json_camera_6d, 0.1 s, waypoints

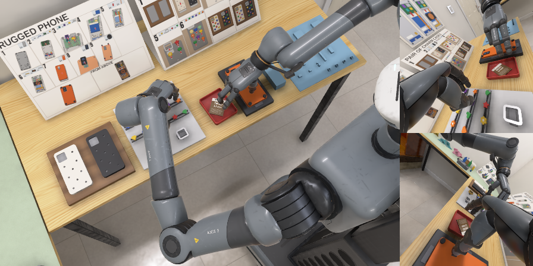R 122 -118 1195, -10 44 89, -86 41 -30, 94, tips 17 -9 123, 29 102 125, 6 102 125, -13 40 66. L -94 -97 1170, 15 24 96, -37 91 -17, 21, tips 17 -28 123, 25 -66 125, 6 -65 125, -14 -66 121. Base. Camera 1147, -3 -38 -93
{"right": {"position": [0.122, -0.118, 1.195], "rotation": [0.498, 0.798, -0.339, -0.862, 0.412, -0.296], "gripper": 0.094, "thumb": [0.017, -0.009, 0.123], "index": [0.029, 0.102, 0.125], "middle": [0.006, 0.102, 0.125], "ring": [-0.013, 0.040, 0.066]}, "left": {"position": [-0.094, -0.097, 1.170], "rotation": [0.915, 0.332, -0.227, -0.374, 0.912, -0.172], "gripper": 0.021, "thumb": [0.017, -0.028, 0.123], "index": [0.025, -0.066, 0.125], "middle": [0.006, -0.065, 0.125], "ring": [-0.014, -0.066, 0.121]}, "base": [0.000, 0.000, 0.000]}

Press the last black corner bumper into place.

{"right": {"position": [0.119, -0.153, 1.199], "rotation": [0.494, 0.800, -0.340, -0.864, 0.408, -0.296], "gripper": 0.094, "thumb": [0.017, -0.009, 0.123], "index": [0.028, 0.102, 0.125], "middle": [0.006, 0.102, 0.125], "ring": [-0.013, 0.040, 0.066]}, "left": {"position": [-0.094, -0.098, 1.170], "rotation": [0.919, 0.325, -0.223, -0.366, 0.915, -0.173], "gripper": 0.021, "thumb": [0.017, -0.029, 0.123], "index": [0.025, -0.066, 0.125], "middle": [0.006, -0.065, 0.125], "ring": [-0.015, -0.066, 0.121]}, "base": [0.000, 0.000, 0.001]}
